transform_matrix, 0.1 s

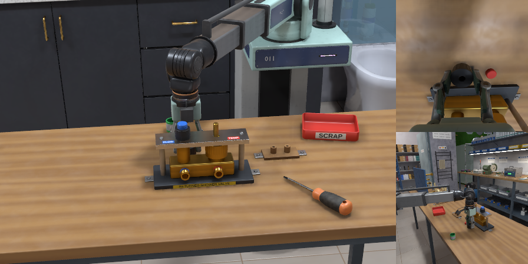R 731 -392 32, 0 0 -100, 0 100 0, 45. Base. Camera 2130 -461 798, -89 6 -46, 8 100 -2
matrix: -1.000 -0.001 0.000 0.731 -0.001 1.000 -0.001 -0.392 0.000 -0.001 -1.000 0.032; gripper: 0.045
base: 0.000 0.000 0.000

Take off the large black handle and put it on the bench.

matrix: -1.000 0.000 0.000 0.731 0.000 1.000 0.000 -0.392 0.000 0.000 -1.000 0.021; gripper: 0.040
